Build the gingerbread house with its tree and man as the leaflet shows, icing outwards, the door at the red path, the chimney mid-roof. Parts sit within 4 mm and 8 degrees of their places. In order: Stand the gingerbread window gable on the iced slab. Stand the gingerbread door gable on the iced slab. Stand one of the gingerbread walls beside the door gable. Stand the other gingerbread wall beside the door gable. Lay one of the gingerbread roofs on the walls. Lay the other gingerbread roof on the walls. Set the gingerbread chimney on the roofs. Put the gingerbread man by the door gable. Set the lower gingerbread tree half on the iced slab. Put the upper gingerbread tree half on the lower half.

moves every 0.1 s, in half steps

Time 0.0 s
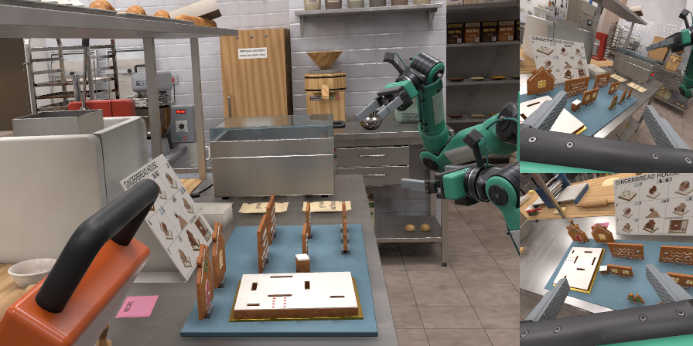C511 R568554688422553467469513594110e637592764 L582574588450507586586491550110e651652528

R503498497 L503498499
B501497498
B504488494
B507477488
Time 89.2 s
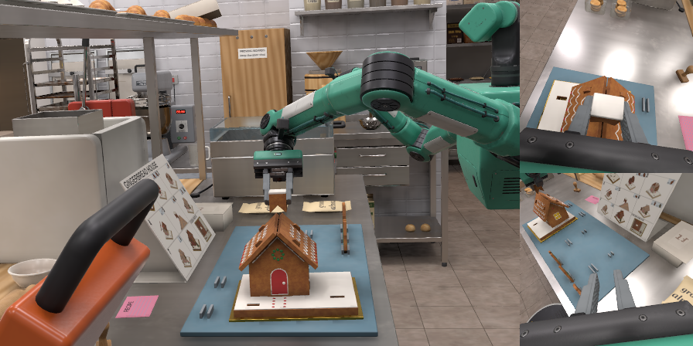C511 R546569783447559439425500566022e642597839 L506590612495567426400500507037e564523582

L497526492
L502520496
L503510497502500501500
hold
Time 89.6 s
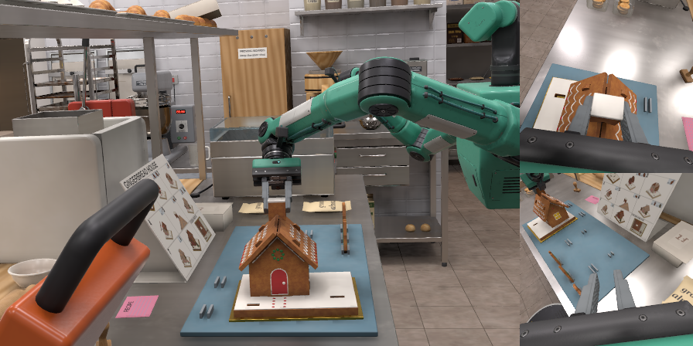C511 R546568783447559439425500566022e642597839 L506594612496567426400500505037e562526582

L503498499
hold
hold
L503502499
L503506499
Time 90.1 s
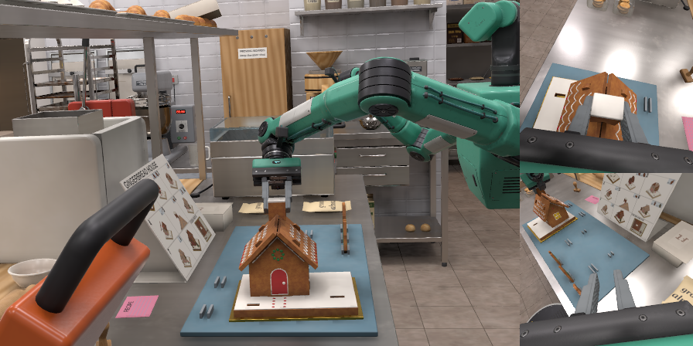C511 R546568783447559439425500566022e642597839 L506594612496568426400500505037e562526582

L502510496
L502510496497500501500
L503508499
L503508499500500500500
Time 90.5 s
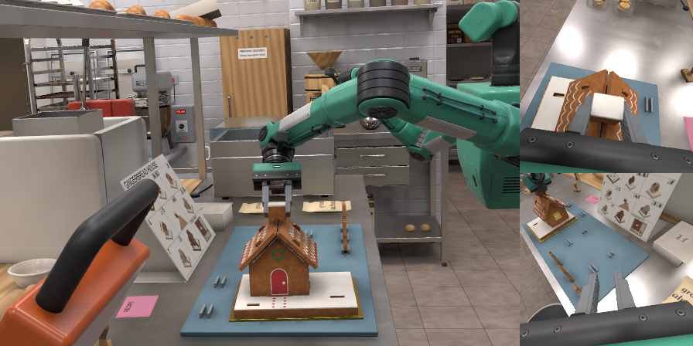C511 R546568783447559439425500566022e642597839 L506597612496567425400500505037e561527583

L503506499
L503504497
hold
hold
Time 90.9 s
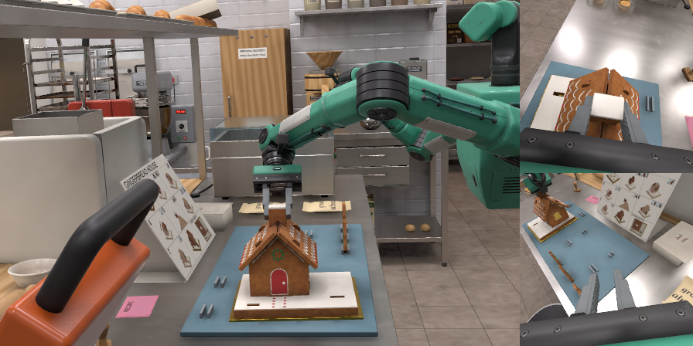C511 R546568783447559439425500566022e642597839 L506598612496567426400500505037e561528583

L501500498
hold
L503500499500500500515
hold
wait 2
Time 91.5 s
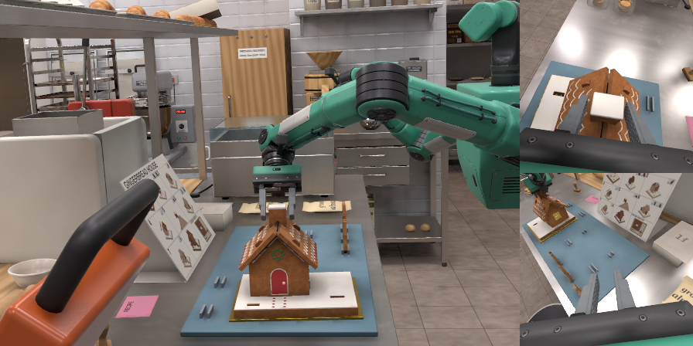C511 R546569783447559439425500566022e642597839 L506598612496567426400500505052e561528583

L503496499
L503486503
L503472508
L503458517
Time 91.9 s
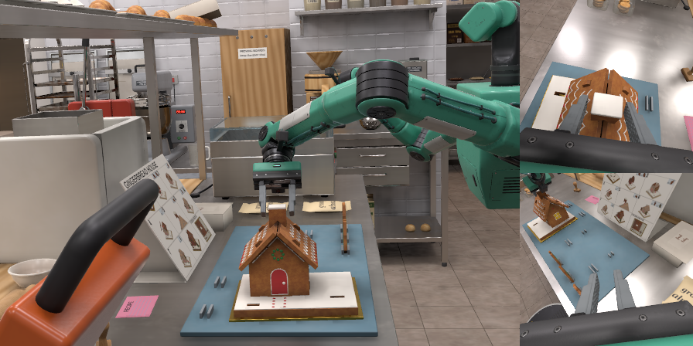C511 R546568783447559439425500566022e642597839 L506595613496567426400500505052e561526584

L507452529500504500500
L517468551502514501500
L527490571502522501532
L535506584503530499500e491488540
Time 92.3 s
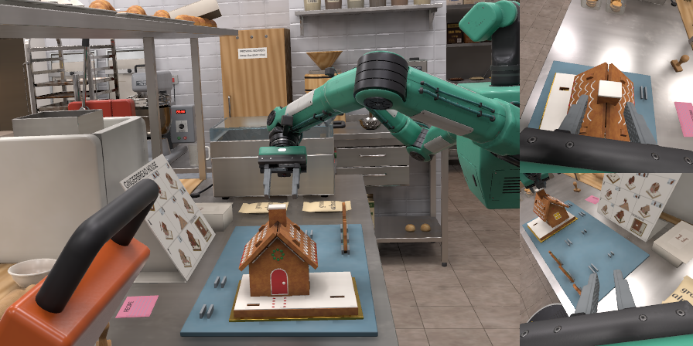C511 R546568783447559439425500566022e642597839 L509589624489567427401500515056e561522588

L538516591505534498500e490490542
L539520594505536498500
L540520592504536500500
L540520592505536498500
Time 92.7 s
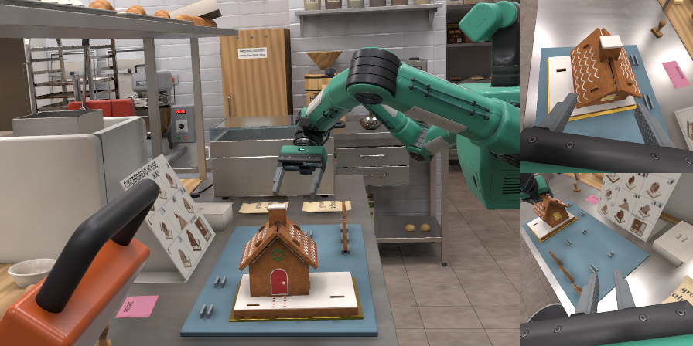C511 R546568783447559439425500566022e642597839 L517593646470570435409500542084e559521598

L539520594503536497500
L541520595503536497500
L543520596503536497500e487502562
L543518596505536498500e490502566
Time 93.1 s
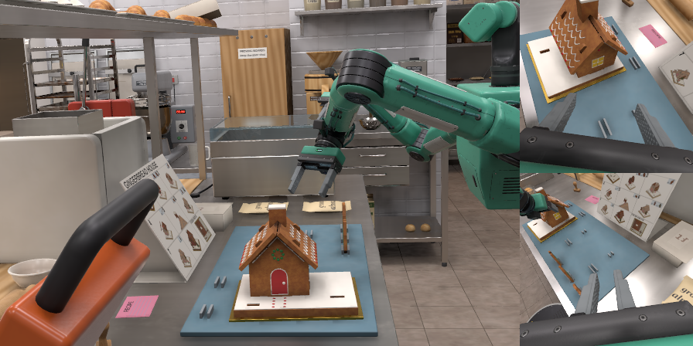C511 R546568783447559439425500566022e642597839 L526597667455572447424500565084e556522611

L543518596503536497500e491506564
L543520596503536497500e492512567
L543520596503536497500e494512567
L543518596504536495500e497512566
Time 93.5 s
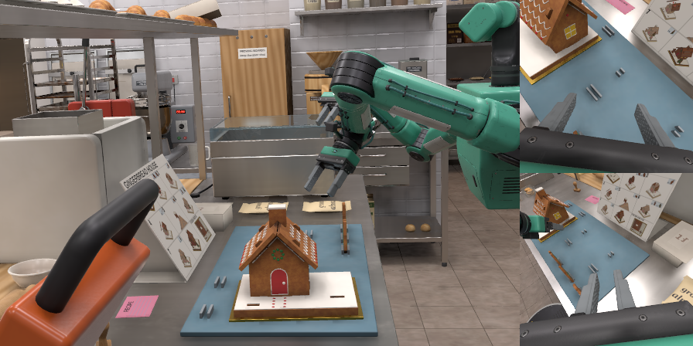C511 R546568783447559439425500566022e642597839 L535602690444574463445500584084e554523626

L544518597502536495500
L544518597502536496500
L544520597503536497500
L544522597503536497500
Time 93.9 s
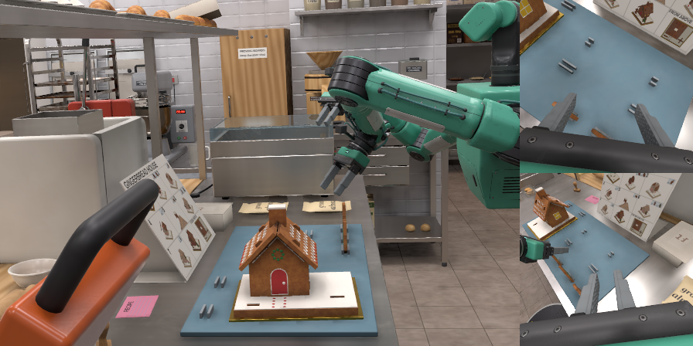C511 R546568783447559439425500566022e642597839 L545607712438576480470500595084e555526641

L545520595502536496500
L547524596502536496500e513516565
L544528592502536496500
L537528578502530496500
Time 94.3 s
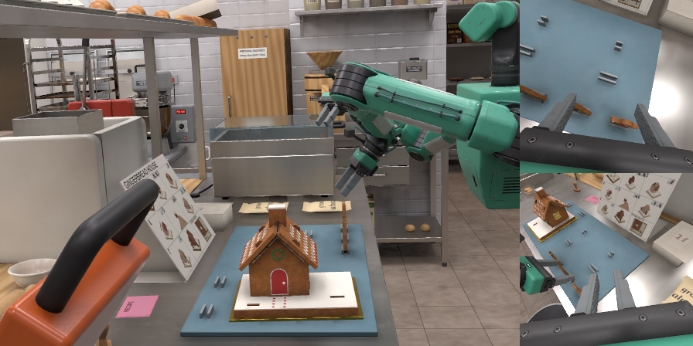C511 R546569783447559439425500566022e642597839 L555612734437578498497500600084e557531656

L529528559502522496500
L518528532501514498500
L508524512500508500500
L504514502
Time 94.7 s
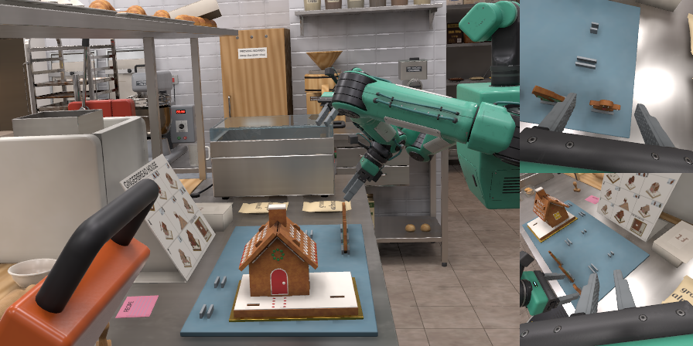C511 R546569783447559439425500566022e641597839 L559619743439579505509500600084e559536663

hold
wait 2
L503498499
L501500498
L498512499
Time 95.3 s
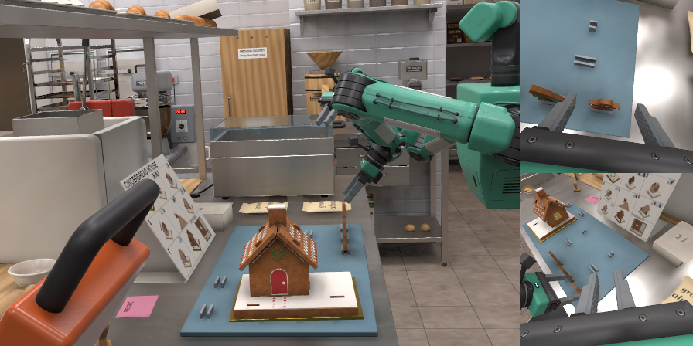C511 R546568783447559439425500566022e642597839 L559620743439579506510500600084e559536663

L494526499
L491536500
L491538500
L494536499
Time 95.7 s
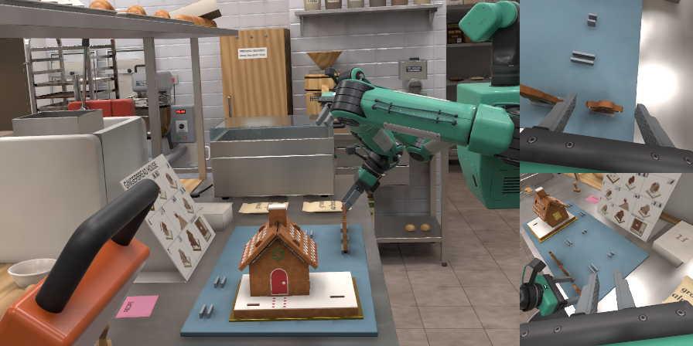C511 R546569783447559439425500566022e642597839 L557627743439579505509500600084e558541664

L494530499502500501500
L496522498
L498514499e495522498
L501506498e496518498
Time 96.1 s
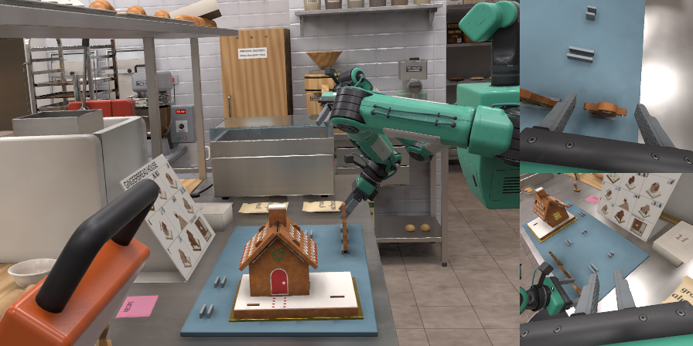C511 R546568783447559439425500566022e642597839 L556633744439579506509500600084e557546664

Le498508499
L503496499500500500460
L503498499500500500460
L502498496500500500460
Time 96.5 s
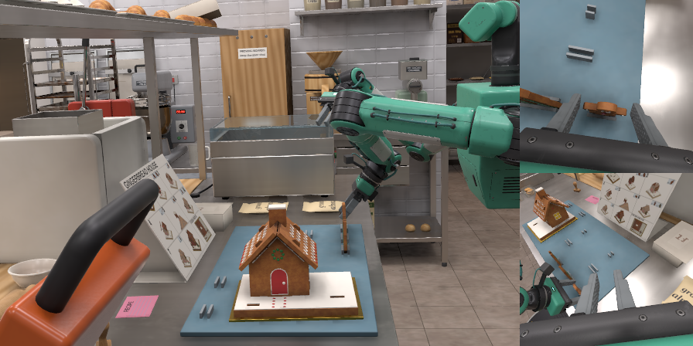C511 R546568783447559439425500566022e642597839 L556633744439579506509500600061e557546664

L502498496500500500460
L501498498500500500490
L503494499500500500490
L503488499502500501490
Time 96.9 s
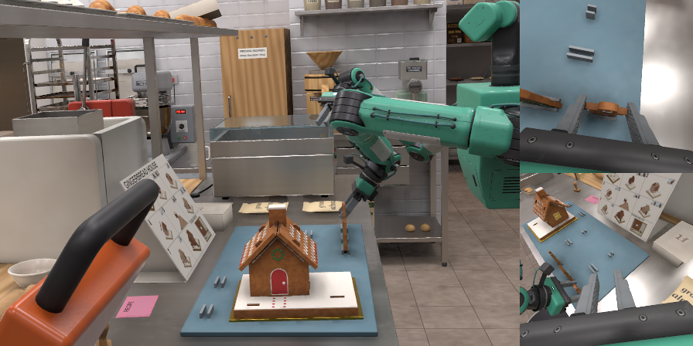C511 R546569783447559439425500566022e642597839 L556633744439579506509500600057e557546664

L502482496
L502476496500500500500
L502470496
L501468498
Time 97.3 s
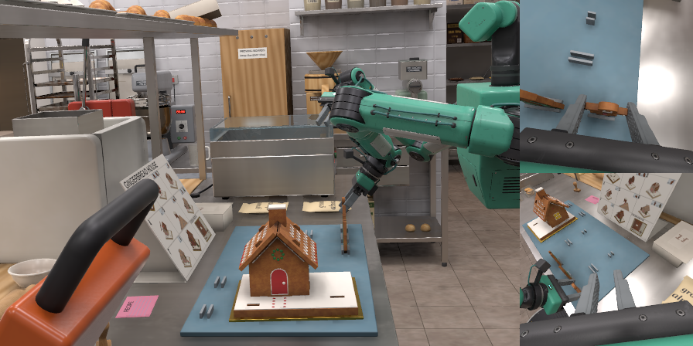C511 R546568783447559439425500566022e642597839 L556628744439579506510500600057e557544663

L501474498
L501482498
L503490497
hold
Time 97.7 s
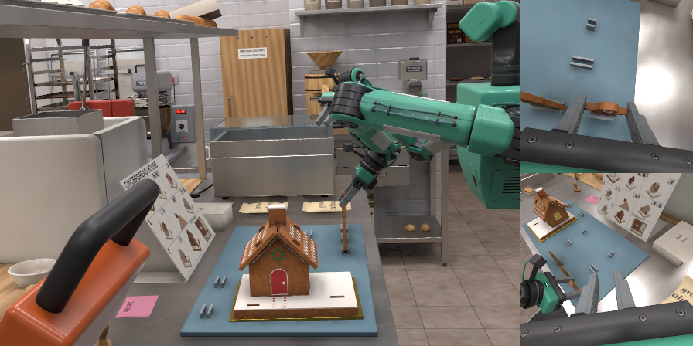C511 R546568783447559439425500566022e642597839 L556624744439579506509500600057e557541662

L501498498
L501498498
L502496496
L501480494
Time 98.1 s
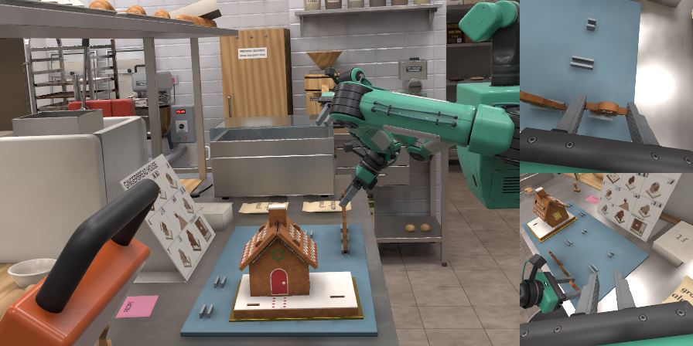C511 R546569783447559439425500566022e642597839 L556624744439579506509500600057e557541662

L497462488500502500500
L496442480500506500500
L494424475500506500500e498452460
L491410472500506500500e502444452
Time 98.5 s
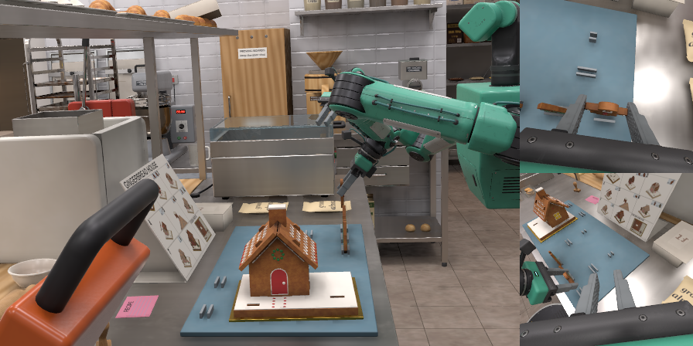C511 R546569783447559439425500566022e642597839 L554612740439579508513500599057e556533655

L489402471500508500500e502444446
L489400466500508500500
L487404461499510502500
L484410453499512502500
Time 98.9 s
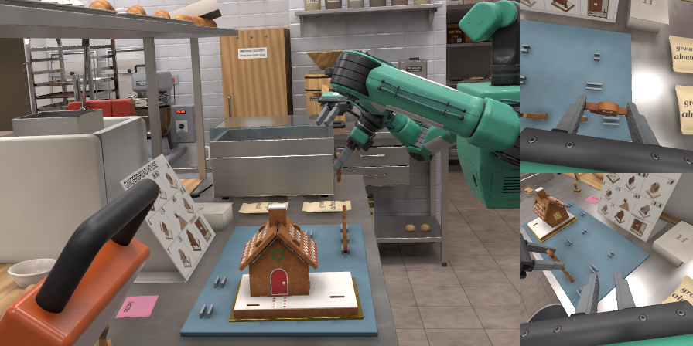C511 R546568783447559439425500566022e642597839 L551590733440579512520500598057e557521641

L479414445500514500500
L475424434500516500500
L473436424500518500500
L469450418500522500500e510496380
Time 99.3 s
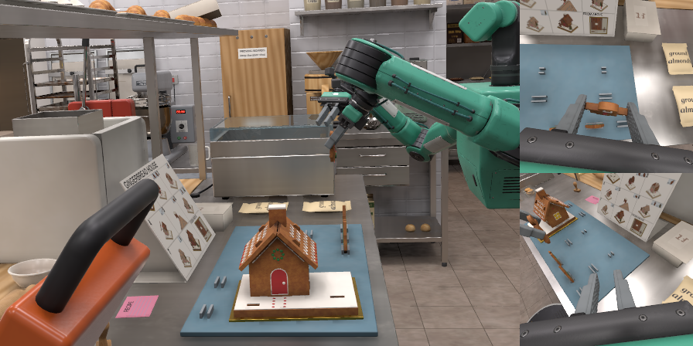C511 R546568783447559439425500566022e642597839 L545574719442579520532500595057e558516618

L465464412500524500500e514508375
L465476408500524500500
L465486406500524500500
L464494405500524500500
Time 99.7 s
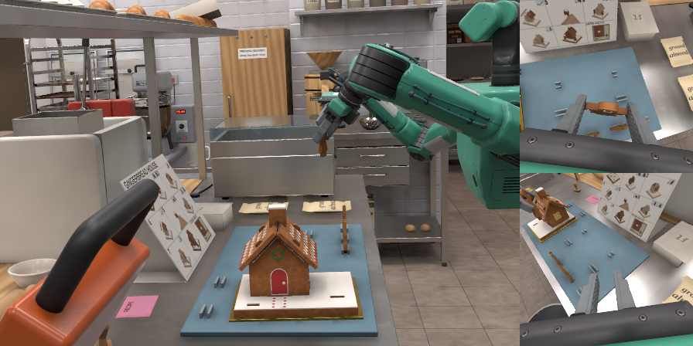C511 R546568783447559439425500566022e642597839 L537568699447579531549499587057e562520590

L464498405500524500500
L465498406500526500500e544544392
L465498406499526502500e549544401
L465498406499524502500e551546411
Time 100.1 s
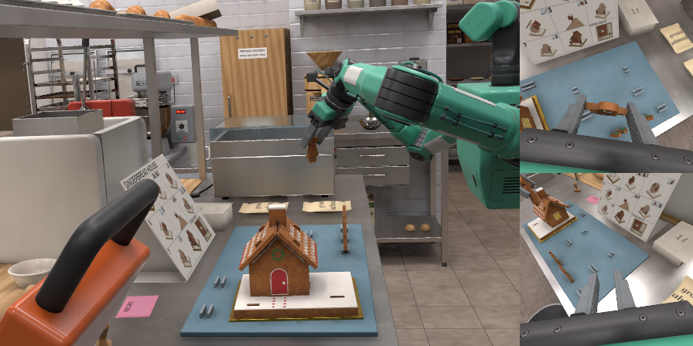C511 R546568783447559439425500566022e642597839 L528568679453579540565500576057e571530565

L464500403500524500500e553546421
L464498403500524500500
L465498406500526500500
L465500406498526499500
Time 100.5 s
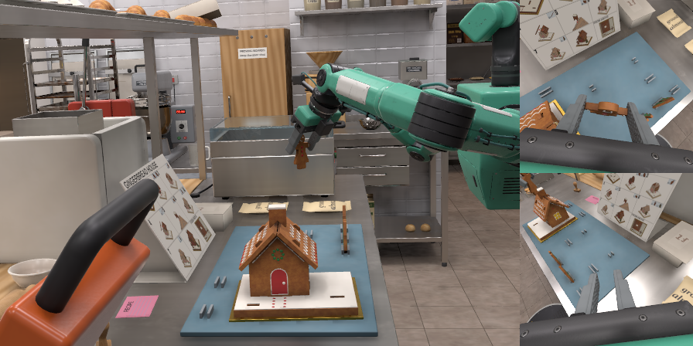C511 R546568783447559439425500566022e642597839 L520568657462579549579499562057e583541549

L464500405497524501500
L465500406499526502500
L465498406500526500500
L466498404500524500500e517514486
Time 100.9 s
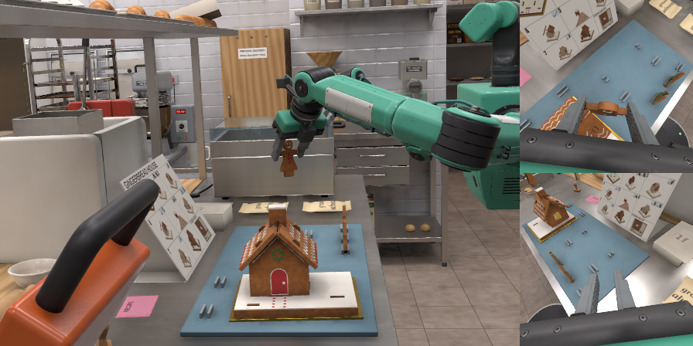C511 R546568783447559439425500566022e642597839 L512568636472579555589500545057e590548541

L466500404500524500500e514512489
L466504404499526502500e504512495
L465510406497526501500e495510502
L466518408498524499500e489512506
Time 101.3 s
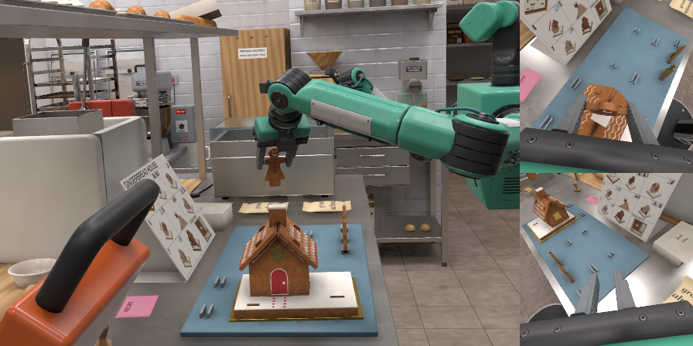C511 R546568783447559439425500566022e642597839 L504569615483578560596500527057e592550539

L467528411500524500500e483514510
L468540414499522502500e482514512
L472552420497520501500e478514514
L476566432498518499500
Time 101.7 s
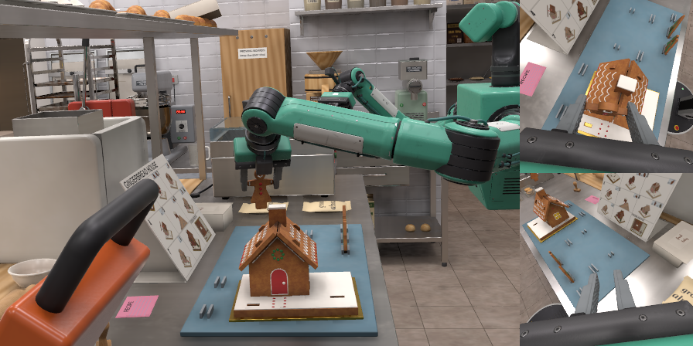C511 R546568783447559439425500566022e642597839 L496578595494578562599500510057e589554541

L480580443500516500500
L484590453500512500500
L488594462499510502500
L490596474497510501500
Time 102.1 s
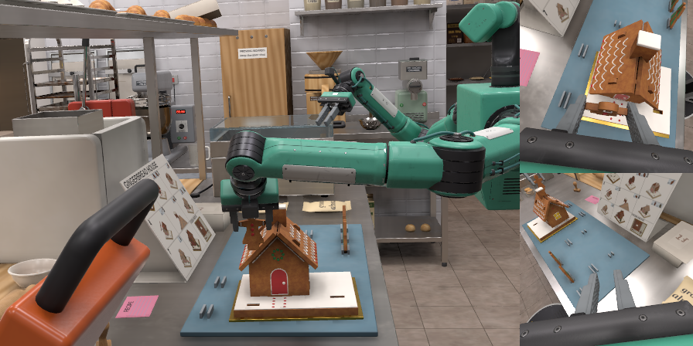C511 R546568783447559439425500566022e642597839 L492598584500578563600500499057e585560544

L489596484498508499500
L494582508500506500500e478528519
L501564531e489518510
L504548535
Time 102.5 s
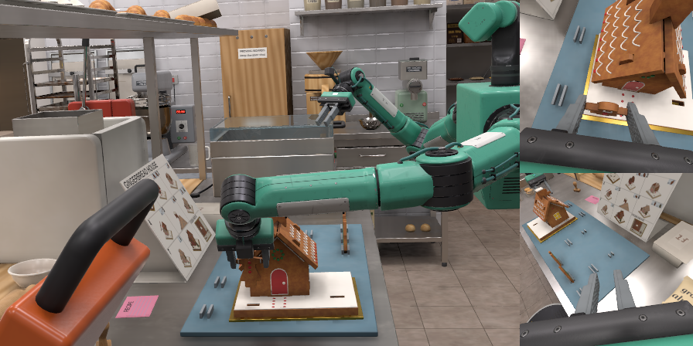C511 R546568783447559439425500566022e642597839 L490617586504578562600500495057e582566547

L504538526
L501528512
L503522503
L502510501
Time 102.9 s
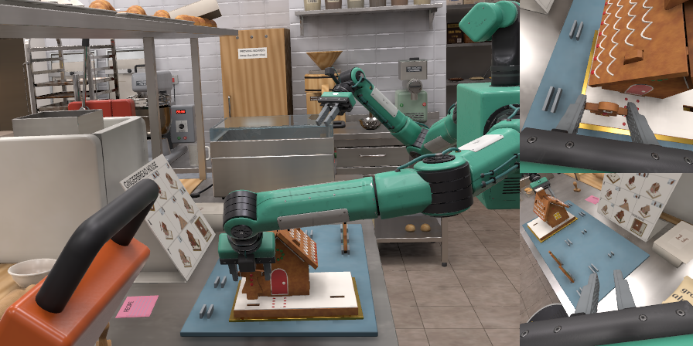C511 R546568783447559439425500566022e642597839 L490624589503578562600500495057e581569547

hold
hold
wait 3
L502496501
hold
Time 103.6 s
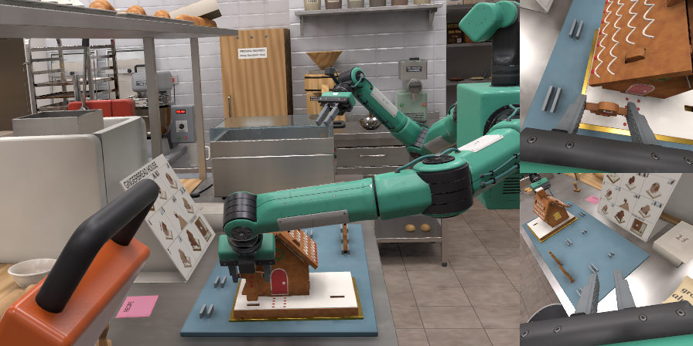C511 R546568783447559439425500566022e642597839 L490625589503578562600500495057e581569547

hold
hold
L504502502
L504506500
L504508500
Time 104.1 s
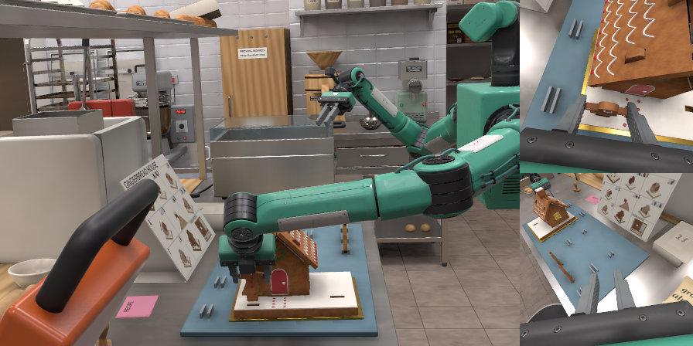C511 R546568783447559439425500566022e642597839 L490625589503578562600500495057e581570547

L504508500
L504508502
L502508501
L502508501
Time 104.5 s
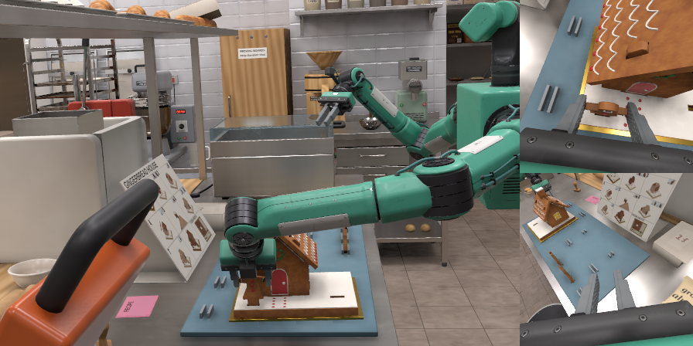C511 R546568783447559439425500566022e642597839 L491628589503578562600500495057e581571548

L503508499
L503508499
L502506501
L502506501
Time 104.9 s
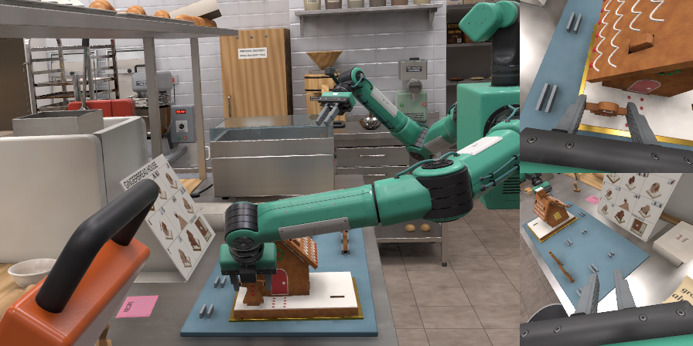C511 R546568783447559439425500566022e642597839 L491630589503578562600500495057e581571548

L503506499
L503504499
hold
hold
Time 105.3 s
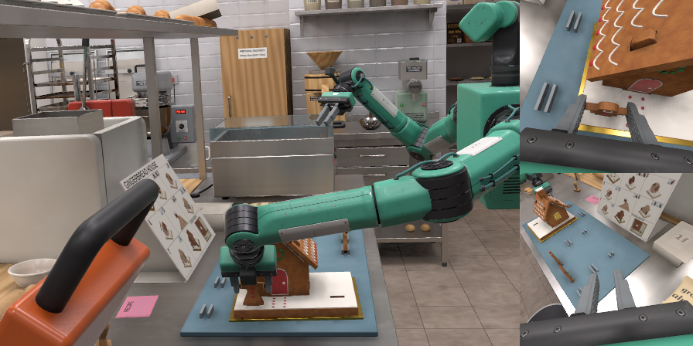C511 R546568783447559439425500566022e642597839 L491631589503578562600500495057e581572548

L503500499499502502515
hold
L502500501500500500500
hold
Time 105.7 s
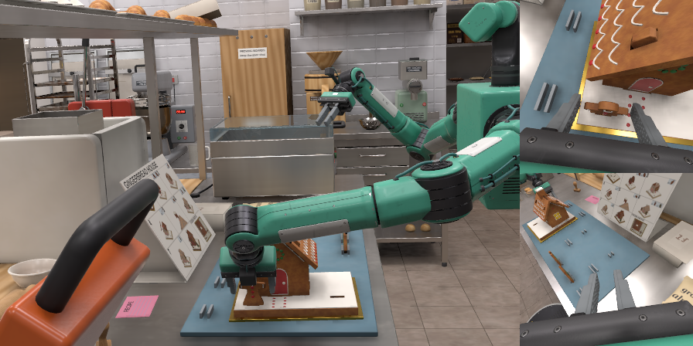C511 R546568783447559439425500566022e642597839 L491631589504578562600500494072e581572548

L503490497
L503476493
L501462487
L500448485
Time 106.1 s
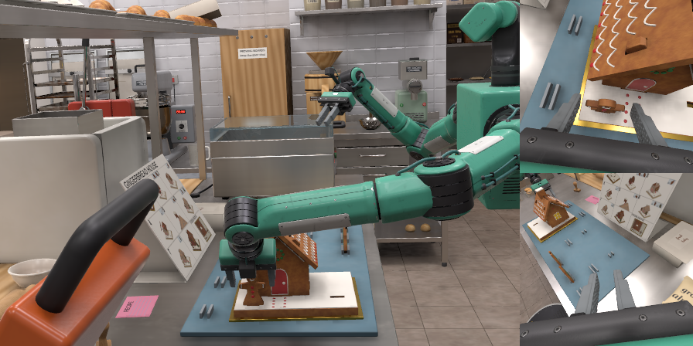C511 R546568783447559439425500566022e642597839 L491625587503578562600500494072e581570547

L500434485500500500464
L501420487
L503408493
L503398497e496460500
